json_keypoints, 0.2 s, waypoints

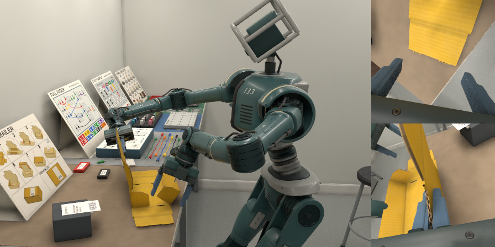R 558 -116 146, -12 87 -48, 98 2 -20, 2. L 420 192 90, 42 8 -90, -91 3 -42, 90. Base. Camera 554 1407 656, -15 -96 -25, -99 16 0
{"right": {"points": [572.1, -220.5, 203.2, 547.2, -116.1, 148.3, 569.2, -115.7, 143.7]}, "left": {"points": [369.6, 181.6, 198.7, 370.3, 193.5, 67.2, 470.3, 190.0, 113.6]}, "base": [0.0, 0.0, 0.000]}

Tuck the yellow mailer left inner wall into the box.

{"right": {"points": [571.4, -217.5, 196.6, 546.8, -115.0, 138.5, 566.3, -114.6, 134.2]}, "left": {"points": [390.0, 137.3, 220.9, 392.1, 143.1, 88.9, 491.5, 141.8, 136.5]}, "base": [0.0, 0.1, 0.000]}
